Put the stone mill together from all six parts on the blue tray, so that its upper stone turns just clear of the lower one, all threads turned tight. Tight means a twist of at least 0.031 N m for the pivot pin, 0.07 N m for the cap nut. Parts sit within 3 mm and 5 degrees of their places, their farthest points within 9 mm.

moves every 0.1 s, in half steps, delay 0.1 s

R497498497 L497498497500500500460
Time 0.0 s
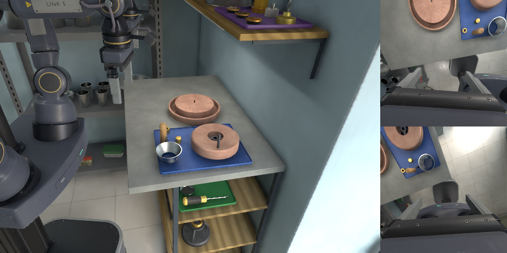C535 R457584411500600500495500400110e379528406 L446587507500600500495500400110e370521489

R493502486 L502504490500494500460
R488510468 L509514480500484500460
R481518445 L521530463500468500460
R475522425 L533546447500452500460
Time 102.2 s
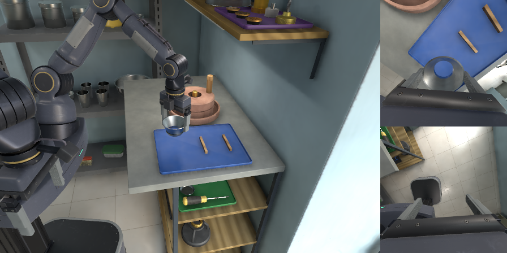C535 R432610333500600500495500400110e372517371 L492637454500600500579500438097e432538486

L530476617
L532476618
L530478617
L529478614
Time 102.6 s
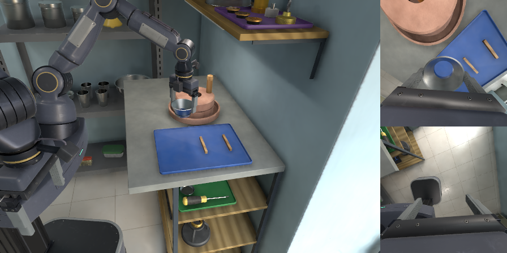C535 R432610333500600500495500400110e372517371 L499631480500600500579500438097e430539494

L529476614e508528536
L530476617
L529480610
L525486599
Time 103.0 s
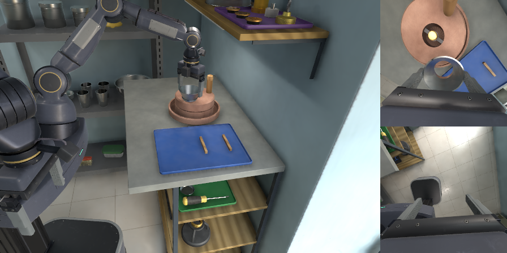C535 R432610333500600500495500400110e372517371 L506627504500600500579500438097e431545501

L521500580
L516516562
L508526536
L501526516
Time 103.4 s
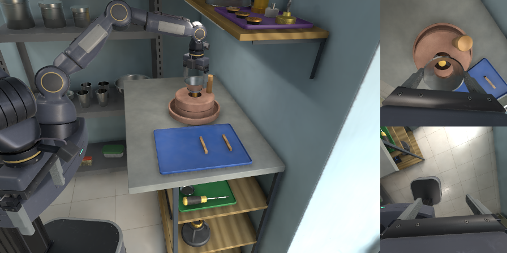C535 R432610333500600500495500400110e372517371 L511627522500600500579500438097e436553506

L499518502
hold
hold
hold
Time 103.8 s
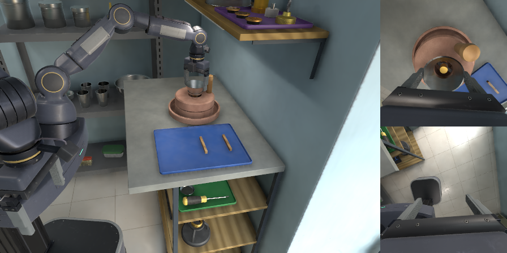C535 R432610333500600500495500400110e372517371 L511631525500600500579500438097e437555507

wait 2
L497498497
hold
L499496497
hold
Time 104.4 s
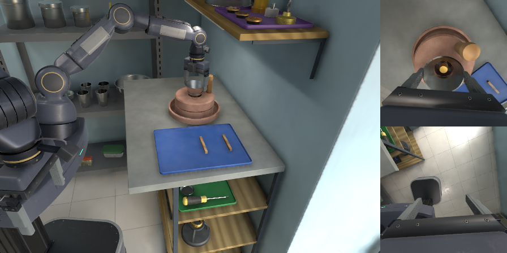C535 R432610333500600500495500400110e372517371 L511631524500600500579500438097e437555507

hold
L496504498
L495510498
L496512498
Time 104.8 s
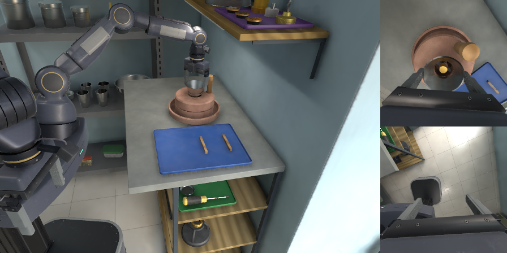C535 R432610333500600500495500400110e372517371 L511632524500600500579500438097e437555507

L498512499
L498512499
L496510498
L497504497
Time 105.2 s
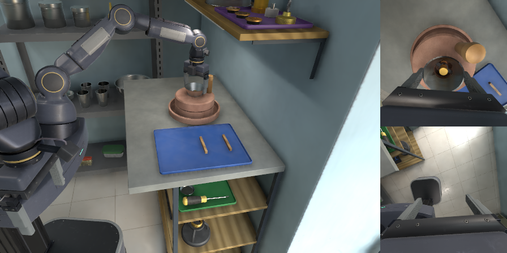C535 R432610333500600500495500400110e372517371 L511635524500600500579500438097e437556507

hold
hold
L497502497498500499513
hold
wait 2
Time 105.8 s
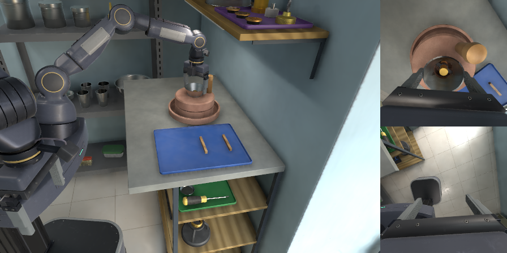C535 R432610333500600500495500400110e372517371 L511635524500600500579500438097e437556507

hold
hold
L498486499
L498470499
